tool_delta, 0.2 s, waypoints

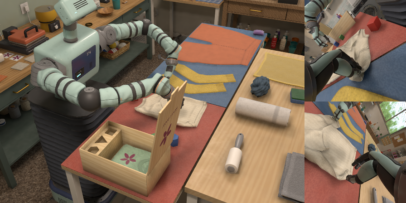R 85 901 1205, 13 99 -9, 66 -2 75, 30, tips 13 18 105, 18 61 106, 4 60 105. L 56 975 1504, -2 100 -6, 22 6 97, 0, tips 10 -35 104, 18 -39 104, 3 -39 106. Base. Camera 1004, -2 58 81, 100 3 0

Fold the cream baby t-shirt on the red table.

R489493506497499501499t500500500i500500500m500500500 L500500500t508466480i495522487m502512492 B500500500
